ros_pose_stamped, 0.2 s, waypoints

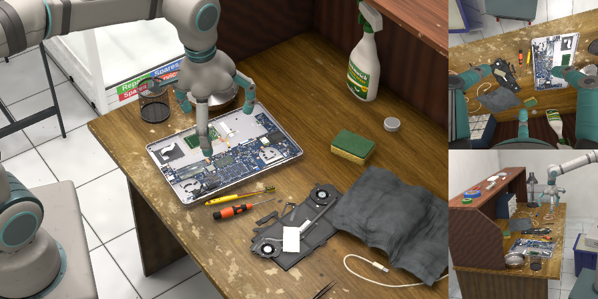R 461 135 304, 10 1 -99, 42 91 5, 134, tips 0 -82 179, 64 37 179, -64 37 179. Camera 193 -957 1361, 18 68 -71, 96 -28 -3
pose: {position: {x: 0.4608, y: 0.1349, z: 0.3036}, orientation: {x: 0.216, y: 0.975, z: 0.015, w: 0.049}}
gripper: {position: 0.1342}
thumb: {thumb_x: 0.0000, thumb_y: -0.0823, thumb_z: 0.1787}
index: {index_x: 0.0642, index_y: 0.0372, index_z: 0.1788}
middle: {middle_x: -0.0643, middle_y: 0.0372, middle_z: 0.1788}

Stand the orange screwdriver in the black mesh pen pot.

pose: {position: {x: 0.4597, y: 0.1335, z: 0.2894}, orientation: {x: 0.288, y: 0.955, z: 0.022, w: 0.064}}
gripper: {position: 0.1149}
thumb: {thumb_x: 0.0000, thumb_y: -0.0733, thumb_z: 0.1787}
index: {index_x: 0.0542, index_y: 0.0312, index_z: 0.1788}
middle: {middle_x: -0.0543, middle_y: 0.0312, middle_z: 0.1788}
